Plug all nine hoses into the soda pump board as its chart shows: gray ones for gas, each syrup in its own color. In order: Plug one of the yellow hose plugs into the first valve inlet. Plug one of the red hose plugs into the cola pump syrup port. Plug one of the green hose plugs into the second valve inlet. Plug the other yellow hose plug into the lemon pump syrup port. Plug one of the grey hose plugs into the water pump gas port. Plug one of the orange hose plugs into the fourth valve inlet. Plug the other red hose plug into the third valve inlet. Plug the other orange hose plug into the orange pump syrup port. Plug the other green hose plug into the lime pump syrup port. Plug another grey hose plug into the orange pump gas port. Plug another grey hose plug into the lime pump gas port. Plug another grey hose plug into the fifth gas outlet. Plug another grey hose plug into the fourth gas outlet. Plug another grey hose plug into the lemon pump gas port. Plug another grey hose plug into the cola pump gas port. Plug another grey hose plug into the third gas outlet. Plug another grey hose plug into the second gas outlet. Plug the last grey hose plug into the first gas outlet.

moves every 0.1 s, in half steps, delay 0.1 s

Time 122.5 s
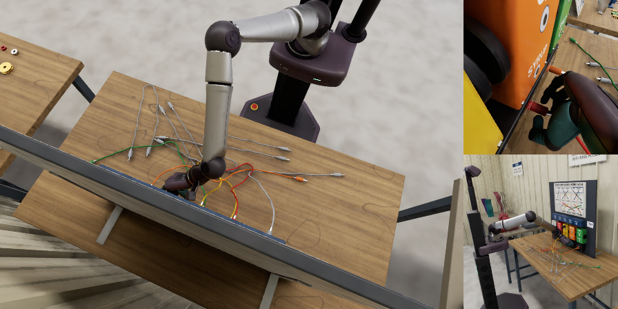C568 R450733295485588455405500531014t517526607i517566608m507544565r490542557l478541552e494641386

R506482510500498500500i500499500m500500505r500499502l500500502
R512458523500496500500i500499500r500500502l500500502
R522440550500486500500m500500502r500500502l500500502
R534440578500474500500r500499503
R561450587500462500500r500500502l500500502
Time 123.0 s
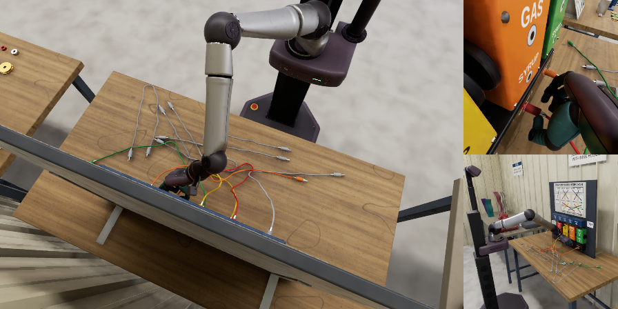C568 R452728299487588455404500528013t517527606i517567608m507543573r490541563l478539557e493635390

R593460576500454500500r500500502e505420591
R618470553502450499500e511434574
R632476533502448499500e515448554
R639478522501450497500e517456539
R641480518499450498500e517462532
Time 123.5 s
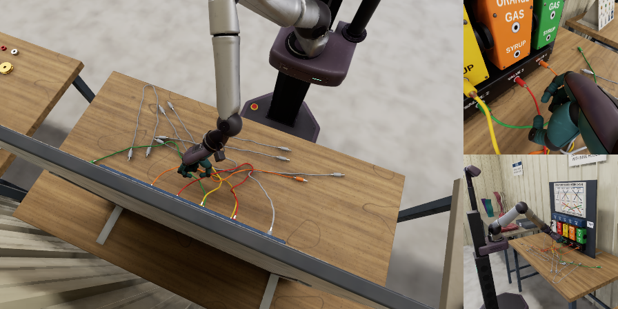C568 R473719314502588453400499494012t517527606i517567608m507543574r490541566l478539559e495617408

R640478516499452498500e519468526
R640480516500452500500e517472520
R639482514502452499500e517476515
R640484516502450499500
R638490517499452498500
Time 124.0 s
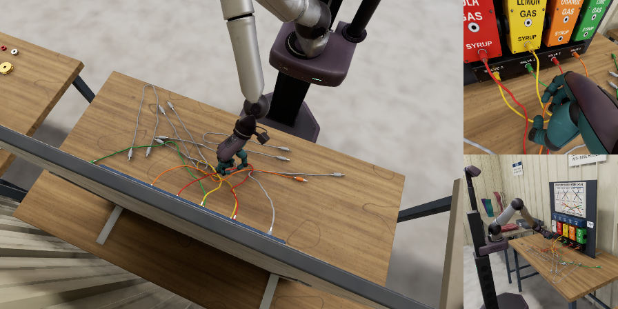C568 R505714317519589458409500458012t517527606i517567608m507543574r490541566l478539559e499610414

R640494516499452498500
R640502516499452498500e498506485
R639506514500450500500e494514475
R633524516500448500500e480536465
R623546515500444500500e469560454
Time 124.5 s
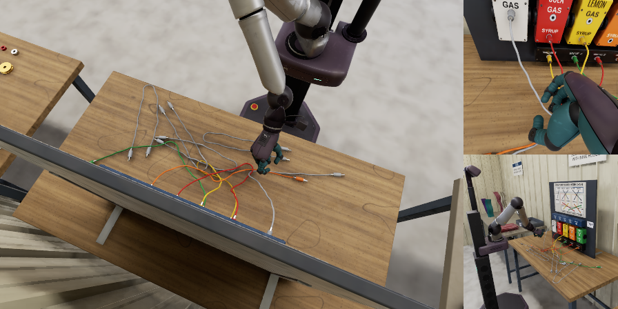C568 R536714321534589468431500428012t517527606i517567608m507543574r490541566l478539559e500609412

R592574511501446497500e453588452
R554594506501450497500e445608461
R520598502499460498500
R504586502500468500500
R499558503500480500500
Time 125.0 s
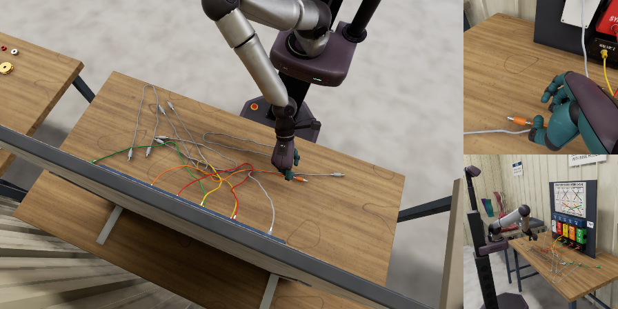C568 R555730323544588484464501407012t517527606i517567608m507543574r490541566l478539559e491627403

R499530503
hold
hold
hold
hold
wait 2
